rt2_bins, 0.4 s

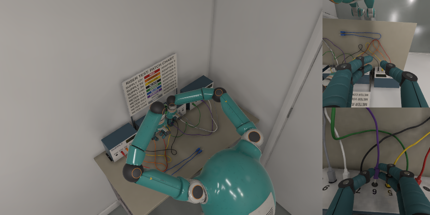R 597 -72 921, 6 1 -100, -17 99 0, 5, tips 0 -11 145, 12 12 146, -12 11 147. L 372 186 1222, 6 1 -100, 0 100 1, 16, tips 0 17 145, 12 -16 146, -12 -17 147. Base. Camera -299 598 2305, 57 -37 -74, -62 -78 -8

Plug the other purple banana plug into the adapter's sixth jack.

0 137 127 128 128 128 128 255 128 128 128 128 128 128 128 128 128 128 128 128 128 128 128 222 128 128 128 128 128 128 128 128 128 128 128 128
